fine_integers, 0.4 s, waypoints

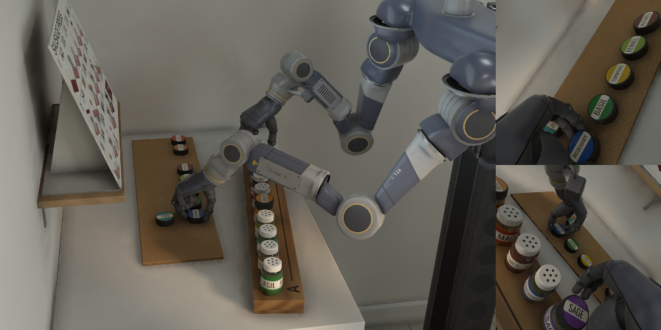R 418 -204 965, 0 0 -100, 95 31 0, 53, tips 14 11 124, 23 79 125, 6 79 124, -10 41 59, -22 41 54. L 597 -50 884, 0 0 -100, -85 53 0, 34, tips 15 -21 124, 24 -71 125, 5 -70 125, -10 -43 56, -22 -42 51. Base. Camera 759 1364 1772, -18 -87 -47, -98 18 3
41822,-20359,96547,18471,25380,4,5291,1395,1143,12421,2302,7927,12544,580,7942,12424,-1001,4137,5947,-2187,4072,5371,59717,-5008,88352,15180,-27502,-59,3425,1489,-2122,12424,2445,-7064,12525,517,-7029,12505,-1001,-4253,5583,-2186,-4178,5051,0,0,0

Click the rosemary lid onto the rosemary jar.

41614,-20355,98930,18469,25367,-1,5299,1454,1268,12423,2397,8060,12546,650,8060,12464,-997,4035,6506,-2098,3904,5870,59712,-5015,88321,15179,-27504,-60,1938,1901,-6116,10830,2129,-4845,11835,518,-5033,11713,-1050,-4204,5645,-2149,-4179,5047,14,-4,1
